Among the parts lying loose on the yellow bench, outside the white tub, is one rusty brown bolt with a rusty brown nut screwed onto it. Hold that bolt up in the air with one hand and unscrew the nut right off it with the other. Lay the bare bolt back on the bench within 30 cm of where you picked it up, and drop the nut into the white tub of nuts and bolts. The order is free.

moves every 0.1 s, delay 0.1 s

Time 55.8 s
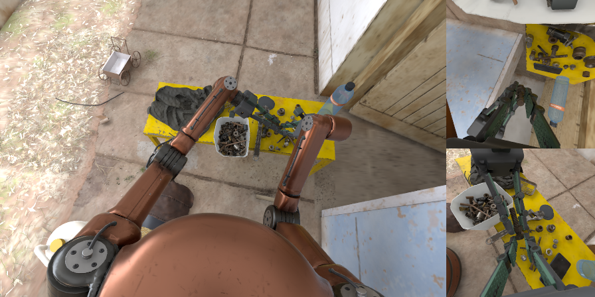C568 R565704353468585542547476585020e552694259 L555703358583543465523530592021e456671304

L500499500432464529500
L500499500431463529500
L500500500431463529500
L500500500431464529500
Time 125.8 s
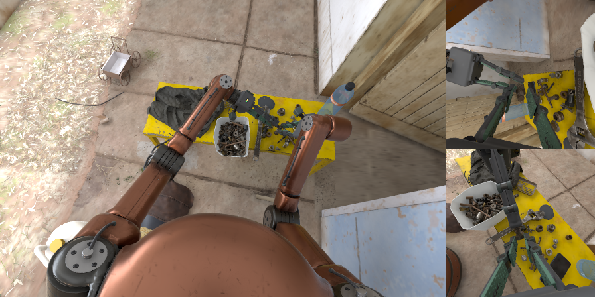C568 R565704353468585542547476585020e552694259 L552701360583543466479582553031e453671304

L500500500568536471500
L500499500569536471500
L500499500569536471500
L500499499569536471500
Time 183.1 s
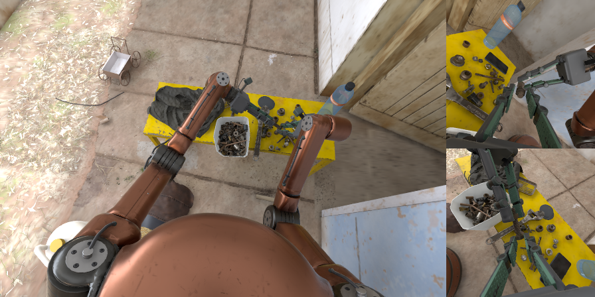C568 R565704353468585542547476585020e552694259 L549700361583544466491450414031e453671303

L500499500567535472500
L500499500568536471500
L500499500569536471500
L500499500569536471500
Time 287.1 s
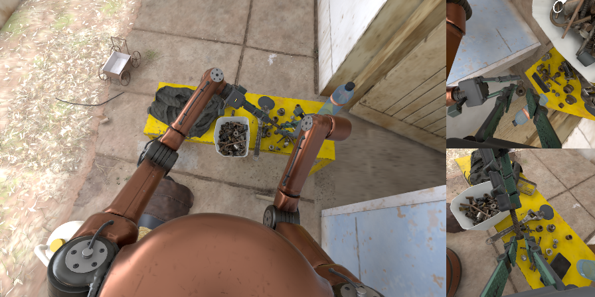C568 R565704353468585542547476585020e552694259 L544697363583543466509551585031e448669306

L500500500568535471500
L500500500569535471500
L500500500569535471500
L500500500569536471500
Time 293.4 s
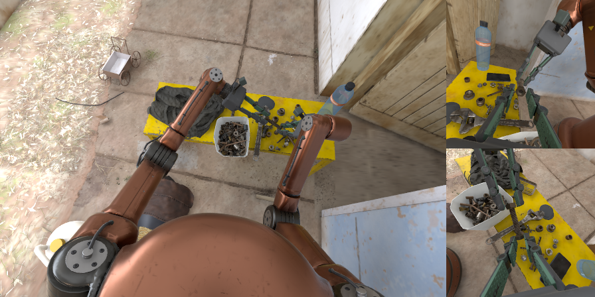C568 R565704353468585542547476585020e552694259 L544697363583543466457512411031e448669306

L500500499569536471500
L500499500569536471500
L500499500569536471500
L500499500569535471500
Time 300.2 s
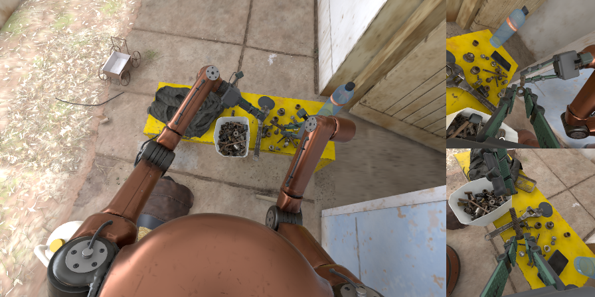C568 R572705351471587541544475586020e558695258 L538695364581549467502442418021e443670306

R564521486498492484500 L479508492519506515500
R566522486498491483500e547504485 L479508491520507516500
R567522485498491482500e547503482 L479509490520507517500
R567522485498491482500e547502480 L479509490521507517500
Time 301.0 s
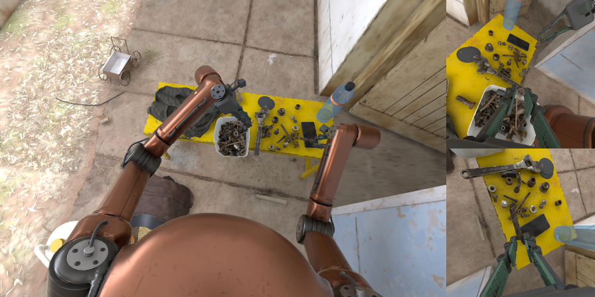C568 R612720344495594533517468593020e584697248 L525701359555583487504482402021e430672304

R542542491499495489500 L479508490520507517500
R526544494500497493500 L479508491520507517500e482498499
R513540497 L478508491520507517500e482498499
R504531499 L478508491520506517500e483498498
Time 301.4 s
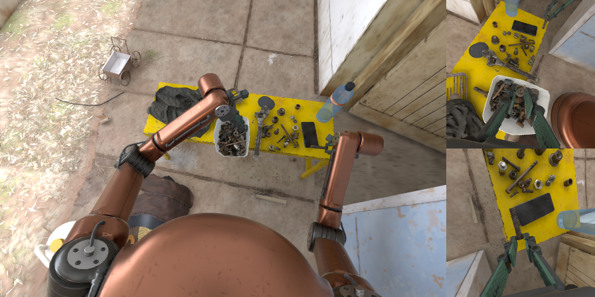C568 R625732341504595532509468594020e589698243 L518703356538592503498504400021e425672303

R500522499 L479509491520506516500e485499497
R499513499 L481515493520506516500
R499507499500500500500 L483523497519506515500
L490535503515505512500
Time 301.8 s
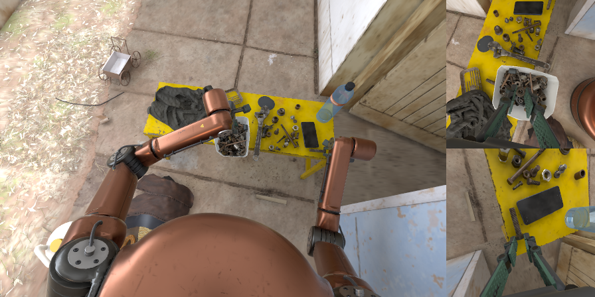C568 R626739341505595532508467594020e588699241 L512707354523595521489524404021e421672302

L497542508
L501539510e504508494
L503531509502500501500e504506496
L503518506
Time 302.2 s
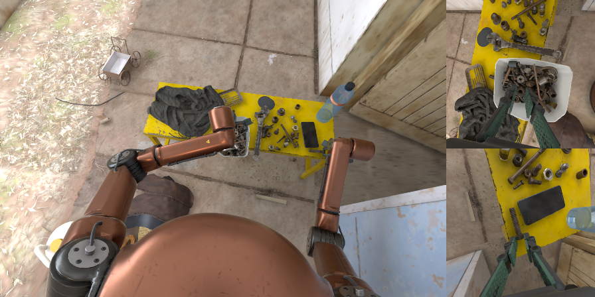C568 R626740341505595532508468594020e588699241 L511719356515594530484532407021e421675300

hold
hold
hold
hold
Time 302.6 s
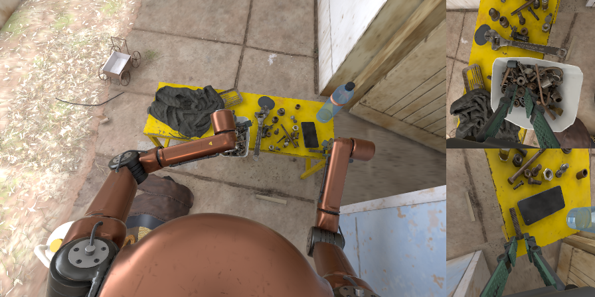C568 R626739341505595532508468594020e588699241 L511722357515594531484533407021e422675299

R501500500 L500500500500500500519
R501502500
R501504500
R500506500
R500507500
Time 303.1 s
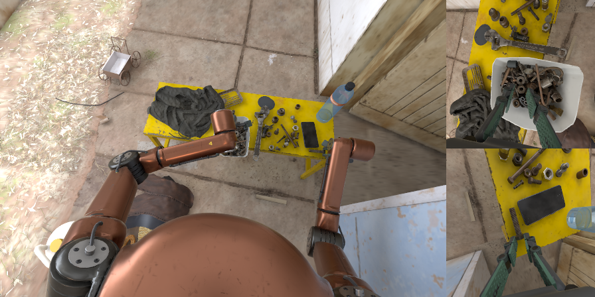C568 R626740341505595532508468594020e588699241 L511722357515594531484533407039e422675299

R500508500
R500507500
hold
hold
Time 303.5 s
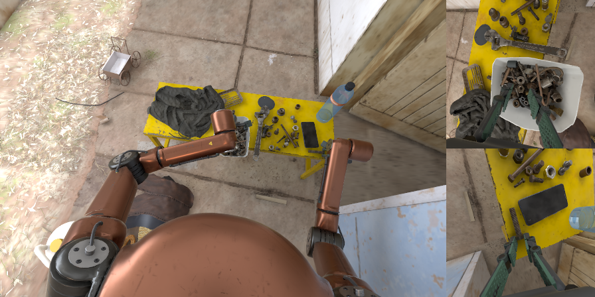C568 R626743341505595532508468594020e587699241 L511722357515594531484533407040e422675299

R500499500
hold
hold
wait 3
R500499500500500500510
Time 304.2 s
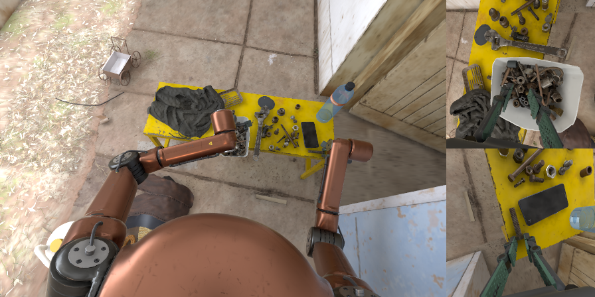C568 R626743341505595532508468594020e587699241 L511722357515594531484533407040e422675299

R500500499
R500500499500500499500
hold
hold
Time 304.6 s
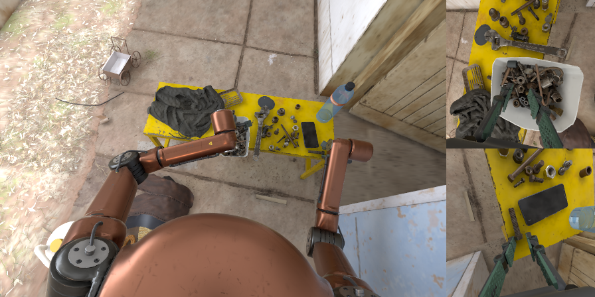C568 R626742341506595532508468594030e587699240 L511722357515594531484533407040e422675299

R499497499 L499494498
R499493497 L497484495
R499482494 L495471491
R498470491 L493460487500500500520
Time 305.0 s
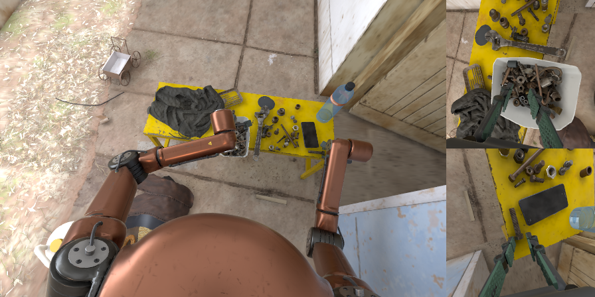C568 R626741340506595532508468594030e587699240 L510719356515594531484533407040e421675299

R498455489 L493453485e493489508
R498443489500500500530 L492450484e494487510
R499438491 L492452484e496486511
R499441494 L493457486e498488509
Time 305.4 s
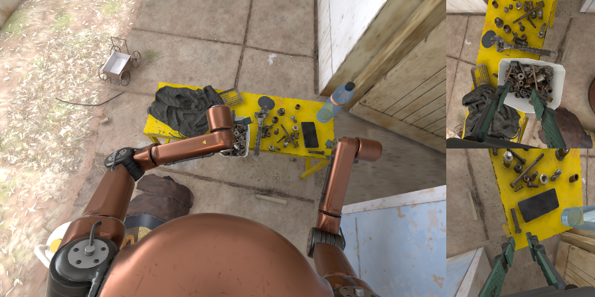C568 R625726337506594533508467594037e588698241 L508704352516594531484534407060e419671302

R499455496 L494468489
hold
R500488499 L498491497
hold
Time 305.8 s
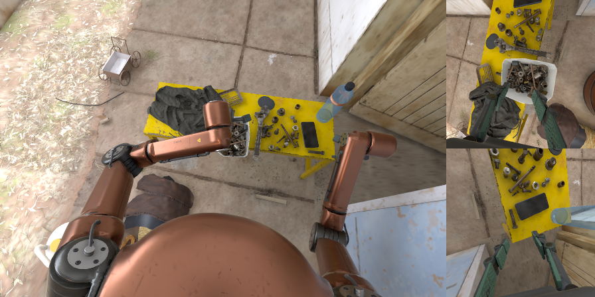C568 R625715336506594532508467594060e590697244 L507697349515594531484533407060e419669303

hold
hold
hold
hold
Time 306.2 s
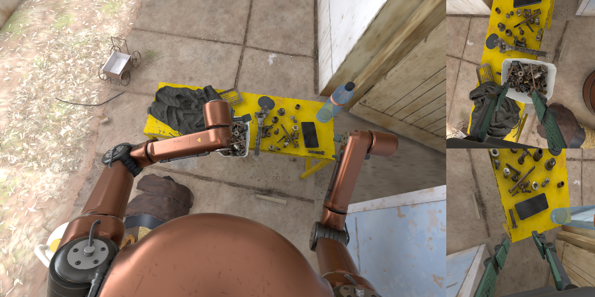C568 R625715336506595532508468594060e590697245 L507696349515594531484533407060e419669303

hold
hold
hold
hold
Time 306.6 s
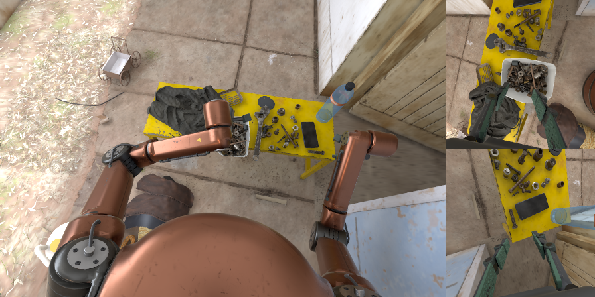C568 R625715336506595532508468594060e590697245 L507696349515594531484533407060e419669303

hold
hold
hold
hold
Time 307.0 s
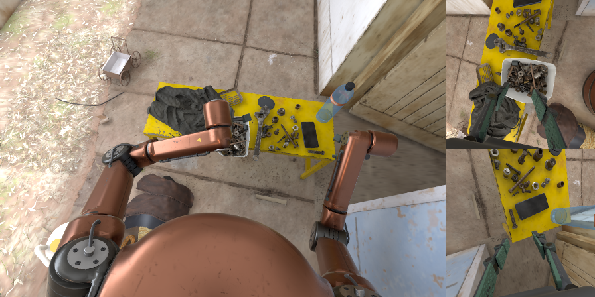C568 R625715336506595532508468594060e590697245 L507696349515594531484533407060e419669303

done
